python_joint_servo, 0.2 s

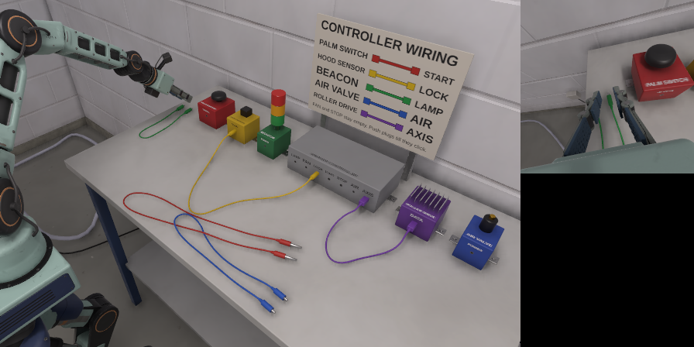R joints -47 52 -28 81 6 10 24, 736 314 78, 71 9 -70, 13 -99 0, 29. Torso joints 330. Base. Camera 2 -702 755, 57 50 -65, 66 -75 0
arm.servo_j([-0.825, 0.903, -0.494, 1.410, 0.106, 0.171, 0.424])
arm.gripper.move(0.029)
torso.move(0.330)
base.move(0.000, 0.000, 0.000)

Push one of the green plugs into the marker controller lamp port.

arm.servo_j([-0.813, 0.945, -0.477, 1.414, 0.110, 0.121, 0.425])
